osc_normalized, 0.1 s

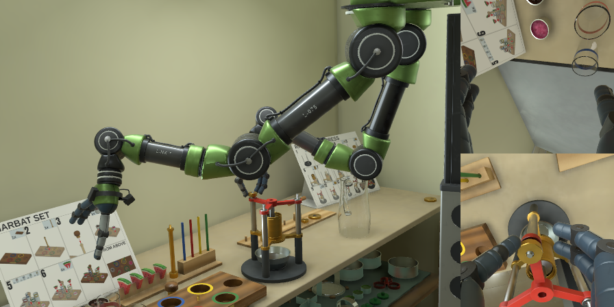R 546 -94 246, 0 0 -100, -48 -88 0, 36, tips 0 -27 145, 12 26 147, -12 26 146. L 728 506 275, 47 14 -87, -80 49 -35, 126, tips 0 75 145, 12 -74 147, -12 -74 147. Base. Camera -213 1584 744, 44 -88 -20, -90 -43 -5

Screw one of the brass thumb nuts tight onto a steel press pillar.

[0.004, -0.011, 0.004, 0.000, 0.000, 0.000, 0.45, 0.000, 0.007, 0.000, 0.000, 0.000, 0.000, 0.000, 0.000, 0.000, 0.000, 0.000, 0.000, 0.000, 0.000, 0.000, -1.00, 0.000, 0.000, 0.000, 0.000, 0.000, 0.000, 0.000, 0.000, 0.000, 0.000, 0.000, 0.000]
